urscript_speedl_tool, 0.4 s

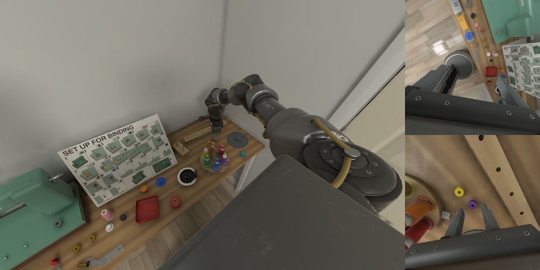R 74 701 648, 0 100 -1, -14 1 99, 37. L -425 264 1, 0 100 0, -1 0 100, 110. Base. Camera 745, 0 73 68, 100 0 0

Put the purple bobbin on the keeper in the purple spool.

speedl(in_tool([-0.001, 0.000, 0.004, 0.00, 0.00, 0.00]), a=5) # right
rq_move(170) # right
speedl(in_tool([0.000, 0.000, 0.000, 0.00, 0.00, 0.00]), a=5) # left
rq_move(0) # left
set_base([0.000, 0.000, 0.000])
